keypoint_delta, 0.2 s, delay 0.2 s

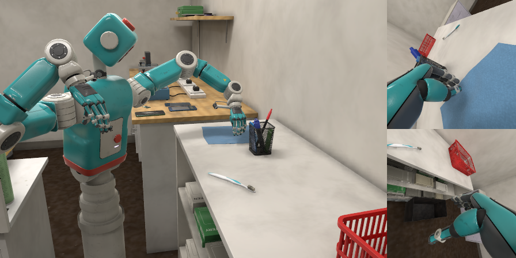R -214 215 681, 0 100 0, 83 0 -56, 63, tips 10 -8 81, 14 69 82, 3 70 83, -8 70 80, -19 69 68. L 147 376 1090, 2 99 -15, -10 15 98, 2, tips 10 -26 82, 14 -37 83, 2 -38 83, -8 -38 80, -19 -39 72. Camera 409, 0 32 95, 100 0 0

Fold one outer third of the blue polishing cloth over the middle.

R500500499 L503515465494500553497506521t500509500i500492500m500493500r500493500l500493500
